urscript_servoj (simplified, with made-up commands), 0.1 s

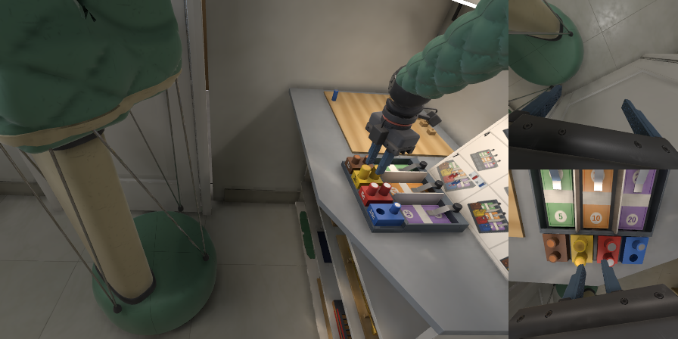R joints 48 111 -86 131 76 -54 57, 326 -631 885, 1 0 -100, -54 -84 0, 29. L joints -66 -12 23 138 17 -73 -25, 12 353 656, 0 0 -100, 0 100 0, 110. Torso joints 736. Base. Camera -295 -707 1306, 61 44 -65, 63 -77 7
right: servoj([0.8385, 1.9456, -1.5024, 2.2856, 1.3320, -0.9363, 0.9963])
right: rq_move(187)
left: servoj([-1.1584, -0.2093, 0.4039, 2.4140, 0.3010, -1.2791, -0.4432])
left: rq_move(0)
set_torso([0.736])
set_base([0.000, 0.000, 0.0000])

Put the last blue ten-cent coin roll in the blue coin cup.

right: servoj([0.8448, 1.8522, -1.4410, 2.2808, 1.3207, -1.0140, 1.0811])
right: rq_move(179)
left: servoj([-1.1583, -0.2099, 0.4033, 2.4146, 0.2998, -1.2797, -0.4429])
